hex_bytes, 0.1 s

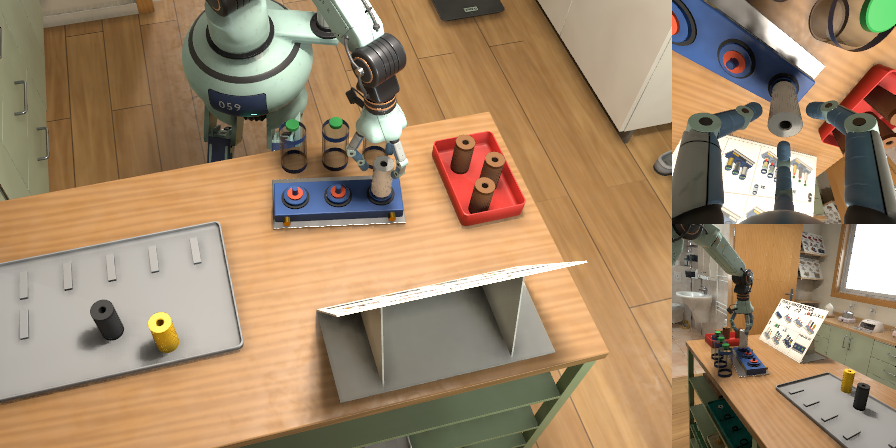R 108 1133 925, 9 99 -9, 99 -8 13, 58, tips 0 -36 146, 32 19 146, -32 18 147. Base. Camera 1276, 1 83 56, 100 -1 0

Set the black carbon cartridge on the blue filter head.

7CA7787178077F585598B800800800800800800800800800800800800
